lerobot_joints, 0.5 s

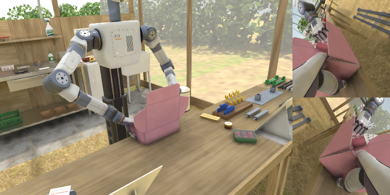R joints 56 46 -124 105 -44 -19 66, 351 -109 18, 41 9 -91, 2 99 10, 6, tips 11 35 123, 21 55 124, 4 57 124, -13 61 121, -28 58 110. L joints -12 38 -30 105 66 -38 -89, 346 139 18, 41 -11 -90, 3 99 -10, 7, tips 14 -35 124, 21 -55 124, 4 -58 124, -12 -61 121, -27 -62 109. Torso joints 861. Base. Camera 1260 -652 669, -77 53 -36, 59 81 -7
{"right_j1.pos": 56.1, "right_j2.pos": 46.0, "right_j3.pos": -124.3, "right_j4.pos": 105.5, "right_j5.pos": -43.8, "right_j6.pos": -18.8, "right_j7.pos": 66.4, "right_grip.pos": 6, "right_thumb_x.pos": 11.2, "right_thumb_y.pos": 35.2, "right_thumb_z.pos": 123.4, "right_index_x.pos": 20.5, "right_index_y.pos": 55.5, "right_index_z.pos": 123.6, "right_middle_x.pos": 4.2, "right_middle_y.pos": 56.8, "right_middle_z.pos": 124.1, "right_ring_x.pos": -12.6, "right_ring_y.pos": 61.3, "right_ring_z.pos": 121.1, "right_little_x.pos": -27.9, "right_little_y.pos": 57.8, "right_little_z.pos": 109.6, "left_j1.pos": -12.0, "left_j2.pos": 38.0, "left_j3.pos": -30.0, "left_j4.pos": 105.1, "left_j5.pos": 65.6, "left_j6.pos": -37.8, "left_j7.pos": -88.7, "left_grip.pos": 7, "left_thumb_x.pos": 13.8, "left_thumb_y.pos": -35.2, "left_thumb_z.pos": 123.7, "left_index_x.pos": 20.8, "left_index_y.pos": -55.3, "left_index_z.pos": 123.5, "left_middle_x.pos": 4.1, "left_middle_y.pos": -58.1, "left_middle_z.pos": 124.2, "left_ring_x.pos": -11.8, "left_ring_y.pos": -61.4, "left_ring_z.pos": 121.2, "left_little_x.pos": -27.2, "left_little_y.pos": -62.2, "left_little_z.pos": 108.6, "t1.pos": 861.0, "forward.pos": 0.0, "left.pos": 0.0, "turn_left.pos": 0.0}

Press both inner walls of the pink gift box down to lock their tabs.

{"right_j1.pos": 56.9, "right_j2.pos": 47.6, "right_j3.pos": -122.5, "right_j4.pos": 104.8, "right_j5.pos": -45.3, "right_j6.pos": -16.2, "right_j7.pos": 66.8, "right_grip.pos": 0, "right_thumb_x.pos": 16.2, "right_thumb_y.pos": 44.3, "right_thumb_z.pos": 120.4, "right_index_x.pos": 20.4, "right_index_y.pos": 54.1, "right_index_z.pos": 123.2, "right_middle_x.pos": 4.4, "right_middle_y.pos": 56.1, "right_middle_z.pos": 124.2, "right_ring_x.pos": -12.6, "right_ring_y.pos": 60.7, "right_ring_z.pos": 120.4, "right_little_x.pos": -27.3, "right_little_y.pos": 56.9, "right_little_z.pos": 109.4, "left_j1.pos": -8.7, "left_j2.pos": 37.3, "left_j3.pos": -30.7, "left_j4.pos": 104.2, "left_j5.pos": 66.0, "left_j6.pos": -39.4, "left_j7.pos": -88.8, "left_grip.pos": 0, "left_thumb_x.pos": 15.9, "left_thumb_y.pos": -45.4, "left_thumb_z.pos": 120.3, "left_index_x.pos": 20.9, "left_index_y.pos": -54.8, "left_index_z.pos": 123.6, "left_middle_x.pos": 4.1, "left_middle_y.pos": -58.2, "left_middle_z.pos": 124.2, "left_ring_x.pos": -11.8, "left_ring_y.pos": -61.3, "left_ring_z.pos": 121.2, "left_little_x.pos": -27.1, "left_little_y.pos": -63.7, "left_little_z.pos": 108.6, "t1.pos": 859.3, "forward.pos": -0.1, "left.pos": 0.0, "turn_left.pos": 0.0}
